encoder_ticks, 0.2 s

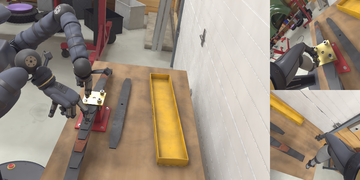R joints 108 62 -67 110 -96 99 -135, 492 -290 320, 0 0 -100, 100 0 0, 96, tips 15 -12 123, 23 106 124, 6 106 125, -10 40 66, -21 39 60. L joints 132 1 -127 90 128 -100 164, 464 73 173, 0 0 -100, 18 -98 0, 12, tips 13 -30 124, 23 -57 125, 6 -59 125, -10 -43 56, -22 -42 51. Torso joints 600. Base. Camera 731 -984 892, -4 85 -53, 99 10 8
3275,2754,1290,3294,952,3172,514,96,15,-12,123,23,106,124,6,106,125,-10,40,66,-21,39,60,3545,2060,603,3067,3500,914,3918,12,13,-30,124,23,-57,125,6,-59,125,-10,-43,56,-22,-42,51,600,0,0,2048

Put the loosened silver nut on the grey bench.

3275,2753,1289,3294,951,3173,514,96,15,-12,123,23,106,124,6,106,125,-10,40,67,-21,39,60,3542,2094,629,3103,3330,967,3697,1,12,-38,122,23,-58,125,6,-51,122,-10,-43,55,-22,-42,51,600,0,0,2048
